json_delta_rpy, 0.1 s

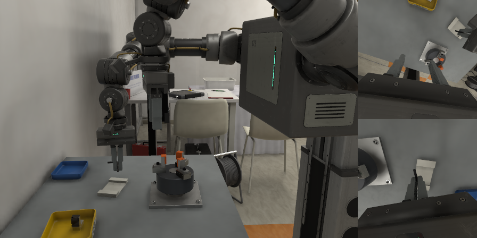R 527 -112 83, 0 7 -100, 100 6 0, 4. L 420 70 271, 0 0 -100, 6 -100 0, 60. Base. Camera 460 784 457, -13 -96 -25, -99 13 0

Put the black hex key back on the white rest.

{"right": {"position": {"x": 2.4, "y": 0.8, "z": -10.0}, "rotation": {"roll": -0.7, "pitch": 0.2, "yaw": -4.3}, "grip": 0.00}}
